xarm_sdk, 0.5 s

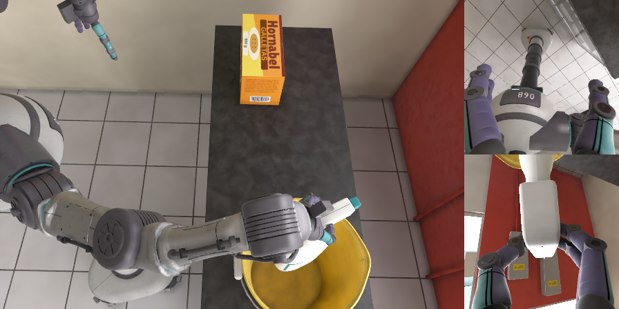R 323 -562 543, 61 -19 -77, 30 95 0, 18, tips 0 -14 95, 8 15 96, -8 15 96. L 273 -46 565, 0 0 -100, 0 -100 0, 83, tips 0 50 96, 8 -49 97, -8 -49 97. Camera 100 -574 1077, 33 31 -89, 72 -70 2
right.set_servo_cartesian([322.6, -562.3, 543.5, 179.8, 39.8, 162.1])
right.set_gripper_position(183)
right.move_thumb(0.0, -14.1, 95.3)
right.move_index(7.6, 15.1, 96.5)
right.move_middle(-7.6, 15.0, 96.5)
left.set_servo_cartesian([273.0, -45.7, 564.8, -180.0, 0.0, 0.0])
left.set_gripper_position(850)
left.move_thumb(0.0, 50.0, 96.0)
left.move_index(7.6, -49.3, 96.7)
left.move_middle(-7.6, -49.3, 96.7)

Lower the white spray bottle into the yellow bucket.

right.set_servo_cartesian([324.0, -563.8, 521.0, 179.8, 39.9, 162.1])
right.set_gripper_position(30)
right.move_thumb(0.0, 12.9, 78.7)
right.move_index(7.6, -8.8, 84.5)
right.move_middle(-7.6, -8.9, 84.5)
left.set_servo_cartesian([272.7, -44.8, 564.8, -180.0, 0.0, 0.0])
